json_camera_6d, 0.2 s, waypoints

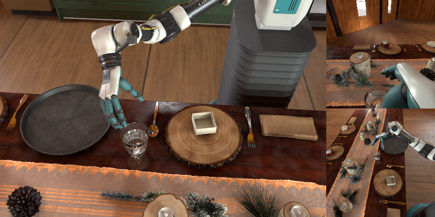R -93 6 912, 53 74 41, -40 65 -65, 96, tips 15 -12 123, 21 106 124, 4 106 125, -13 107 122, -28 104 102. Camera 932, -1 -66 -75
{"arm": {"position": [-0.093, 0.006, 0.912], "rotation": [0.747, -0.183, -0.639, -0.397, 0.647, -0.650], "gripper": 0.096, "thumb": [0.015, -0.012, 0.123], "index": [0.021, 0.106, 0.124], "middle": [0.004, 0.106, 0.125], "ring": [-0.013, 0.107, 0.122], "little": [-0.028, 0.104, 0.102]}}

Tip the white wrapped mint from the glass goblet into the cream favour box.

{"arm": {"position": [-0.136, 0.007, 0.940], "rotation": [0.640, -0.246, -0.728, -0.469, 0.626, -0.624], "gripper": 0.096, "thumb": [0.015, -0.012, 0.123], "index": [0.021, 0.106, 0.124], "middle": [0.004, 0.106, 0.125], "ring": [-0.013, 0.107, 0.122], "little": [-0.028, 0.104, 0.102]}}
